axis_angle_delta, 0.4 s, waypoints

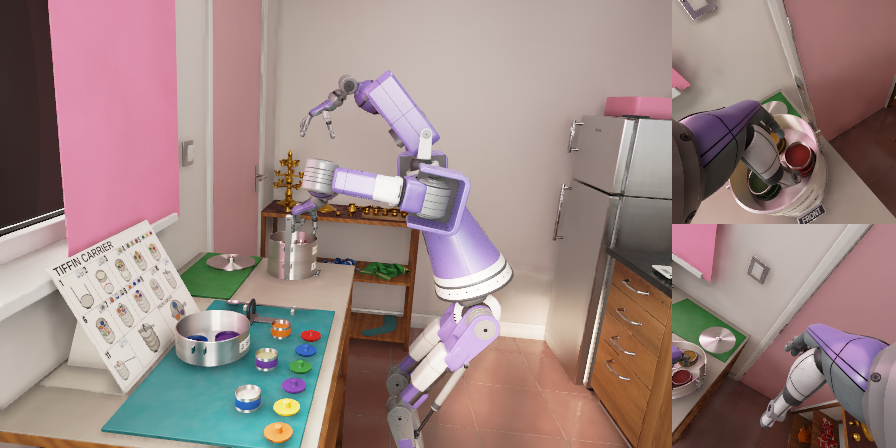R 464 -370 480, 0 0 -100, 100 0 0, 96, tips 15 -12 123, 21 106 124, 4 106 125, -13 107 122. L 470 -148 150, -1 -19 -98, -99 11 -1, 39, tips 16 -9 125, 15 -84 125, 6 -43 74, -10 -40 66. Base. Camera 197 1581 623, 9 -97 -24, -99 -10 6

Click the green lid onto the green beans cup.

right position: 0.0 0.0 0.0
left position: -5.1 9.9 2.7; rotation: 0.27 0.02 0.96 18.2; gripper: 3.9; thumb: 0.0 0.1 0.0; index: 0.0 -0.1 0.0; middle: 0.0 -0.1 -0.1; ring: 0.0 0.0 0.0
base: 0.0 0.0 0.0
